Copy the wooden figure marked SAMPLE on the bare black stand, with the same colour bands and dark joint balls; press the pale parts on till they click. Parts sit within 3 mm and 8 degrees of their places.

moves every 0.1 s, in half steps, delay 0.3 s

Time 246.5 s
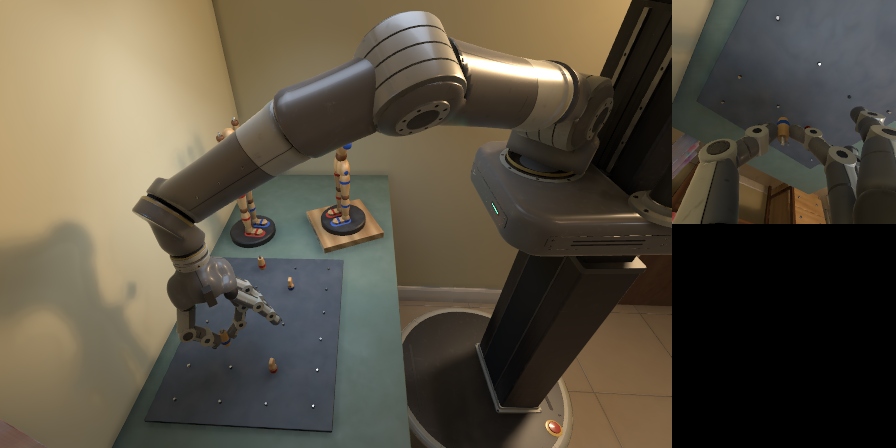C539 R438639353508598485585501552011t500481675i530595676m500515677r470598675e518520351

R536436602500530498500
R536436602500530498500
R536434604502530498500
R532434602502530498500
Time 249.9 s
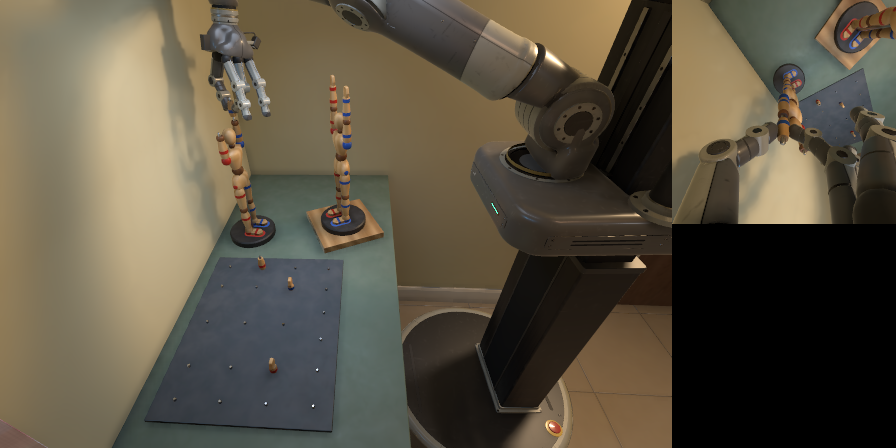C539 R431572469488598485577500437011t500481675i530595676m500515677r470597676e511510413

hold
hold
hold
R500504500
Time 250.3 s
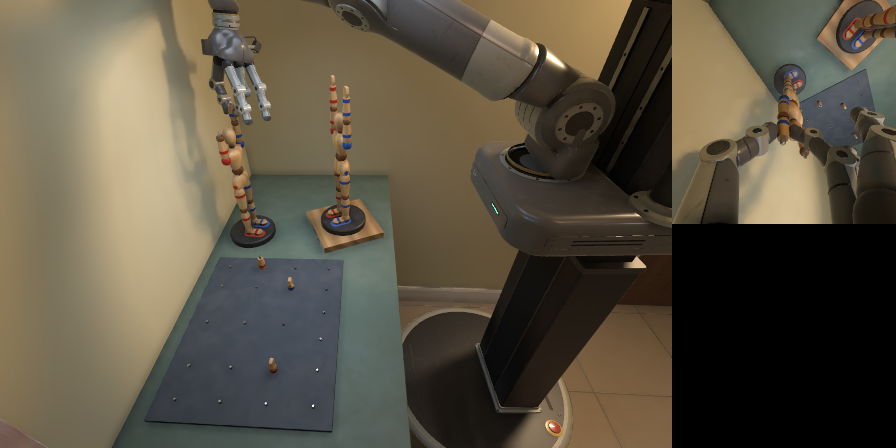C539 R431574469488598486578500437011t500481675i530595676m500515677r470597676e511510411

R500510500
R500512500
R500516500
R500520500
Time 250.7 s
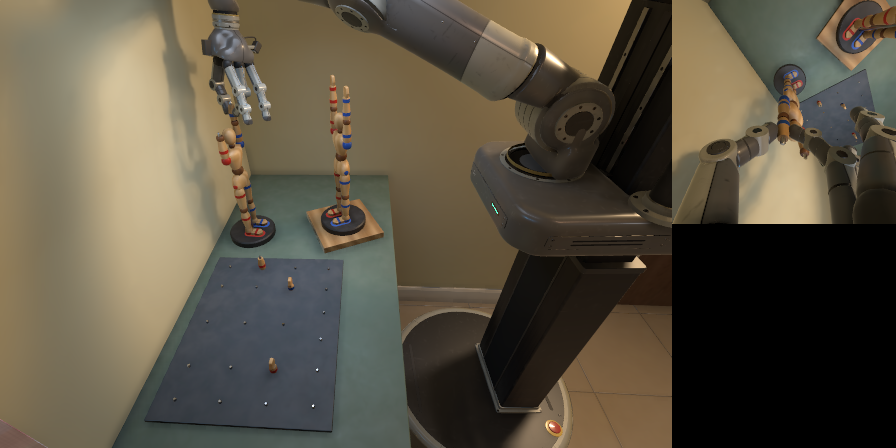C539 R431575470488598486578500437011t500481675i530595676m500515677r470597676e511510411

R500524500
hold
R500520500
R500508500
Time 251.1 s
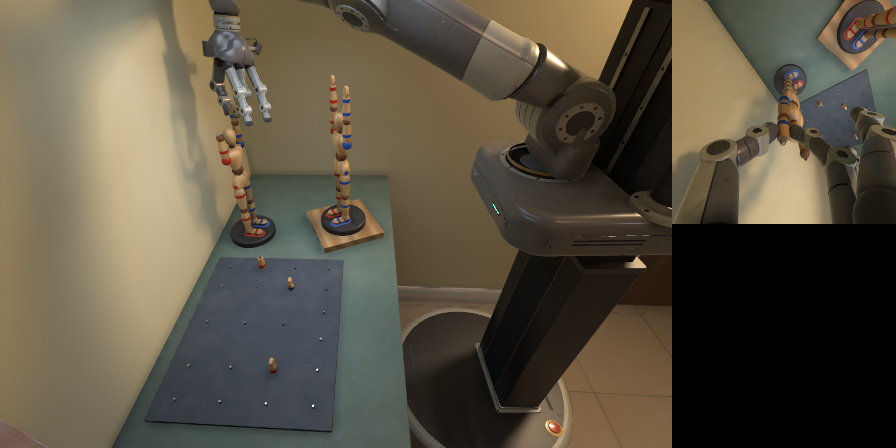C539 R431575469487598486578501437011t500481675i530595676m500515677r470597676e511510411

R500498500t500519492m500470485
R500496500
hold
hold
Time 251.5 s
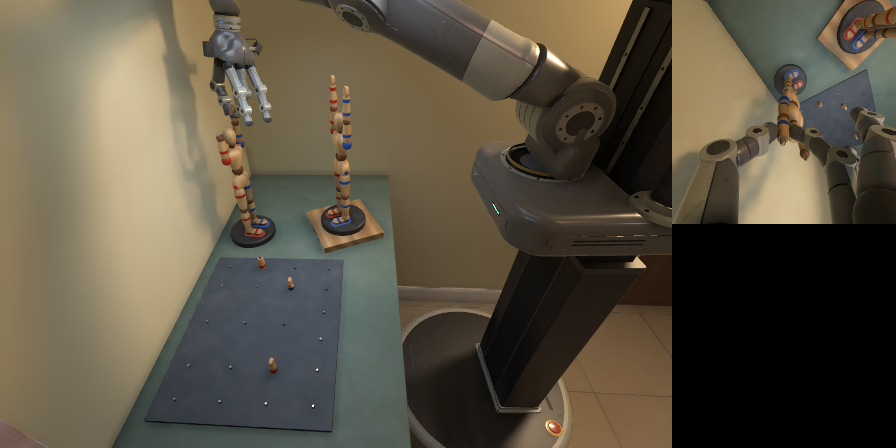C539 R431575469488598486578501437011t500481675i530595676m500515677r470597676e511510411

Rt500514495m500478490
Rt500505498m500492497
Rt500499500m500501500
R500498500t500498500m500502500
Rt500497500m500503500
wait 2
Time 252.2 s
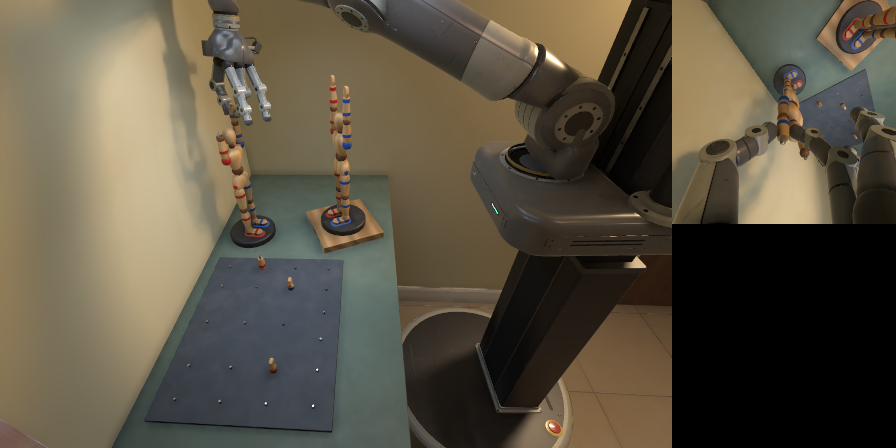C539 R431574469488598486578500437017t500478675i530595676m500518678r470597676e511510411

Ri500511494m500503500r500510494
Ri500520489m500503500r500516490
R502492504t500499500i500520488r500520487
R507486508i500517488m500502500r500516489
R520480521i500511491r500512491
R531478534i500508494r500507494
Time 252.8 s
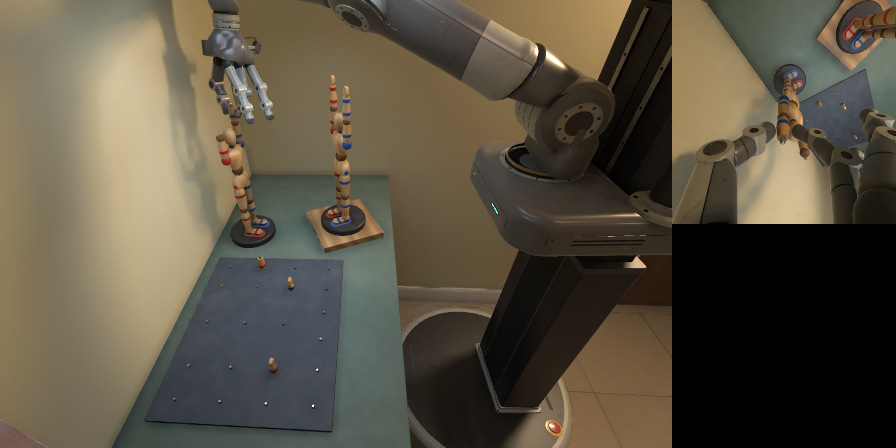C539 R431574470488598486578500437021t500477675i530612667m500521678r470611667e511510412

R542484547r500504496
R550494547500498500500t500496500i500502498m500504500
R552514522500494500500r500502499
R549534490500492498500
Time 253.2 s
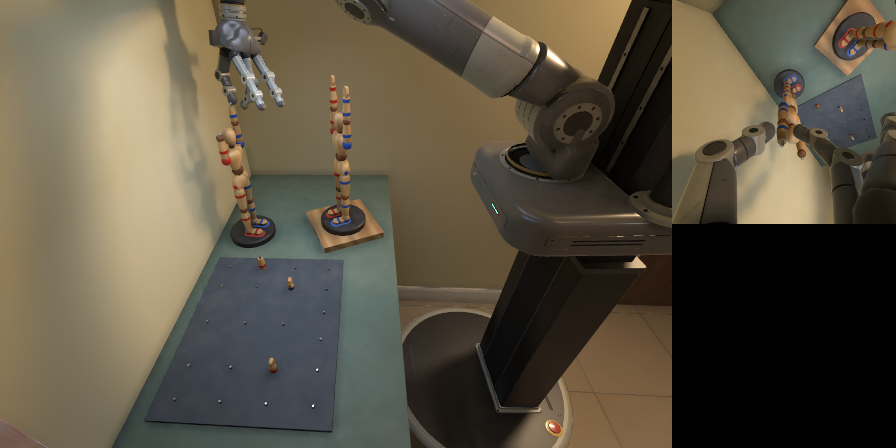C539 R437570477488598486578501437023t500476675i530624657m500522678r470623658e513507415

R547556452502488498500e503478434
R543572427502484498500
R544582413500484498500
R546582412500484498500
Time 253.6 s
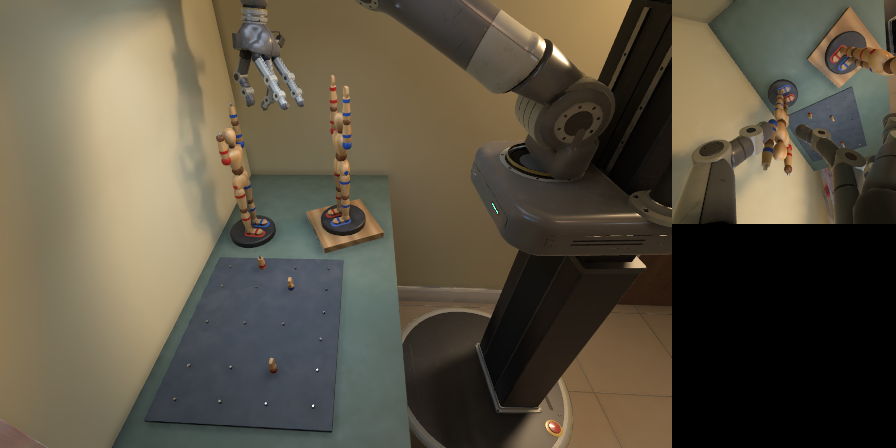C539 R448577476488598485581501442030t500472675i530624657m500526678r470625657e516501408

R544582413502482498500
R538582413502482498500
R522584416500482498500
R500588422500482498500
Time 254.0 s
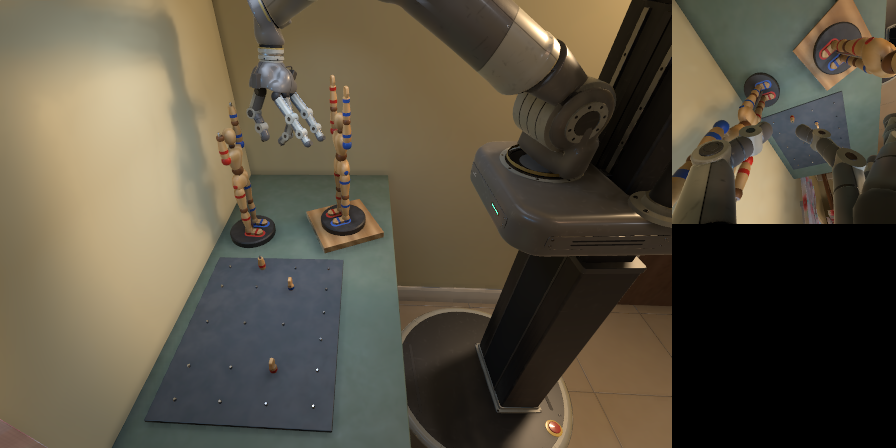C539 R458595457490598484588501453031t500472675i530624657m500526678r470625657e518497391

R475590428500482498500
R457590431500484498500
R449590434502484500500
R447592434502484500500
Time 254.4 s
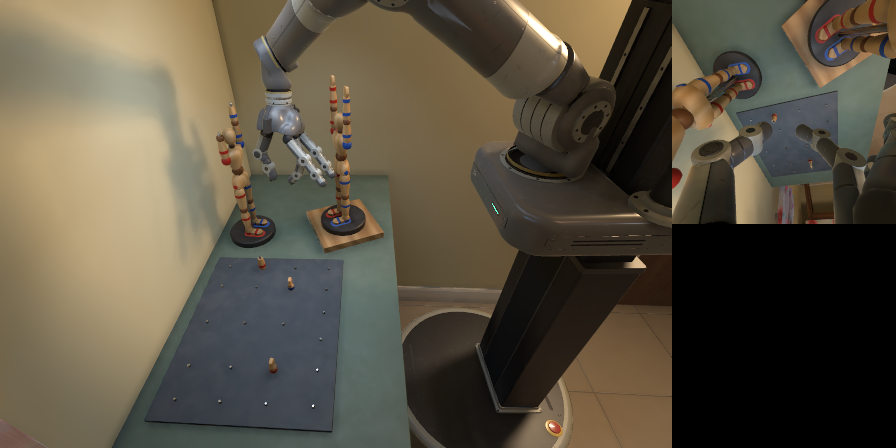C539 R459615439494598483594500466031t500472675i530624657m500526678r470625657e517501381

R447590438500484500500
R452584443500486502500
R463572459500490502500
R476556472500492502500
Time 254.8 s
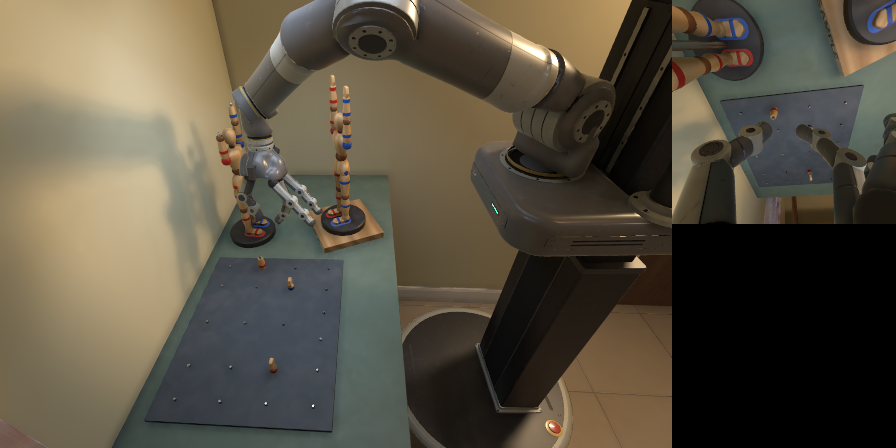C539 R448635424497599483598499478031t500472675i530624657m500526678r470625657e509516376

R487536489
R496520496
hold
hold
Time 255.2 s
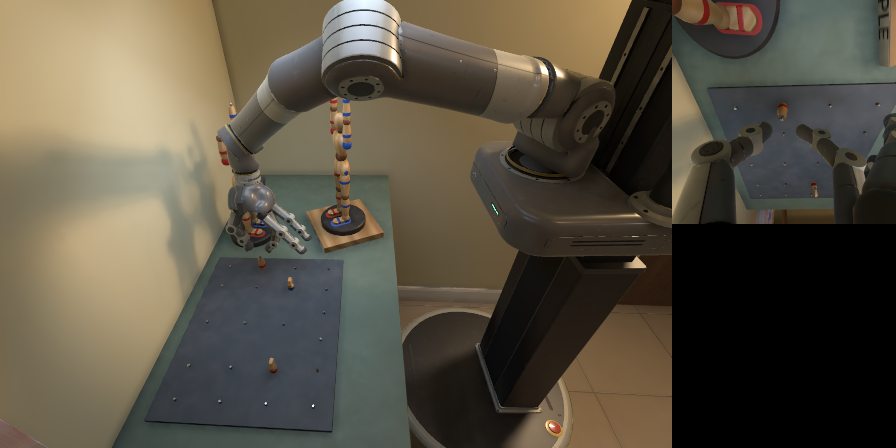C539 R442648418498599483599499484031t500472675i530624657m500526678r470625657e506526375

hold
R500514502
R500530502500500502500
R500540500e492528499
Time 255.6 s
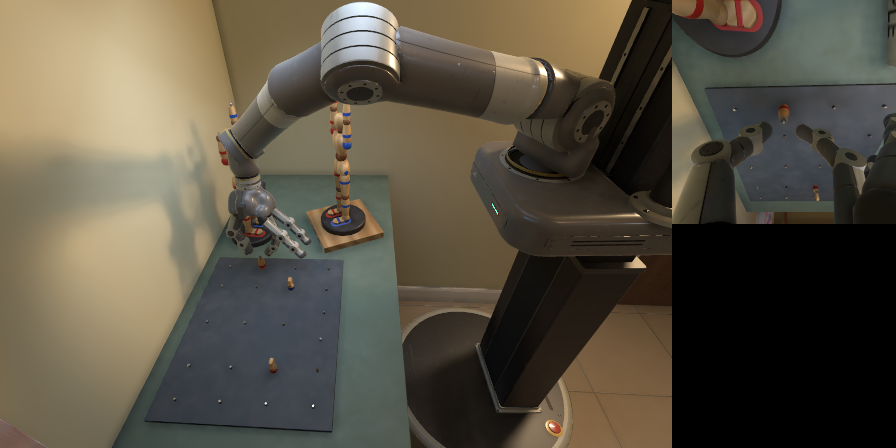C539 R442649418498599483599500484031t500472675i530624657m500526678r470625657e506526375

R500538500t500503500m500496500
R500530500t500504500m500495500
R500520500
Rt500504500m500495500
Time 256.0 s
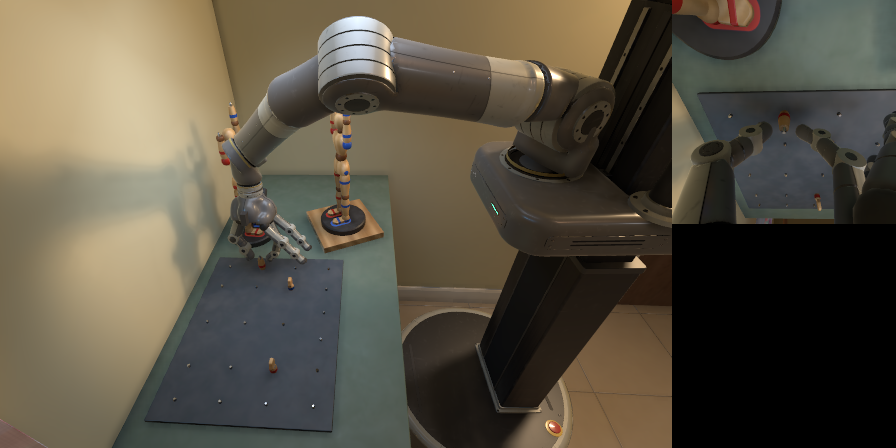C539 R442656418497598483599500484031t500472675i530624657m500526678r470625657e504530375

Rt500504500m500495500
Rm500495500
R500500502t500504500m500495500
Rt500504501m500495500
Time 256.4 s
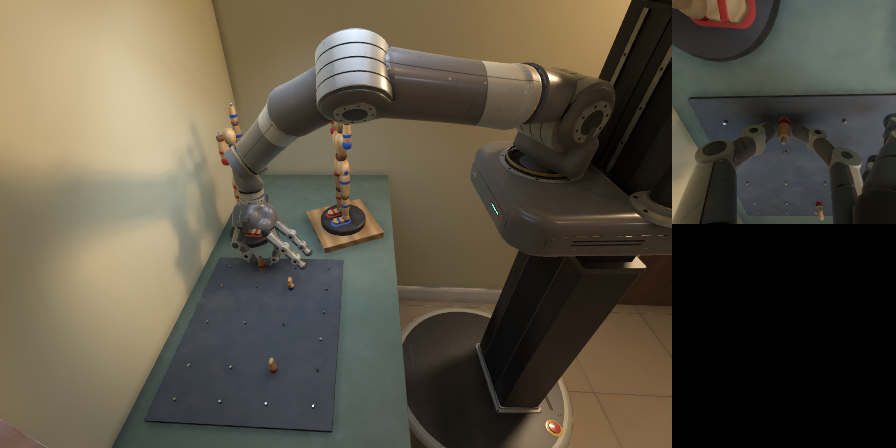C539 R442659418497598483599500484019t500477675i530624657m500520678r470625657e503533376

R500498500t500502499i500500501m500494498
R500492500t500510496i500497503m500482492r500496503
R500484500t500518491i500493506m500470484r500493506
R500472500t500521491i500493506m500468483r500493506
